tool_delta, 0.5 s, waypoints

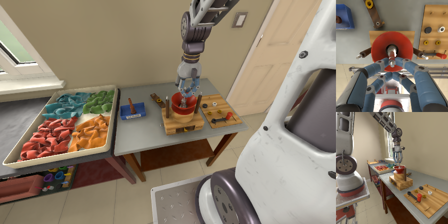R 86 331 434, 0 100 0, 97 0 23, 8, tips 18 -11 146, 18 12 146, -18 6 145, -18 -5 145. Camera 583, 0 73 68, 100 0 0

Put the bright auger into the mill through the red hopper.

R499499505500500500502t500499500i500501500m500501500r500499500
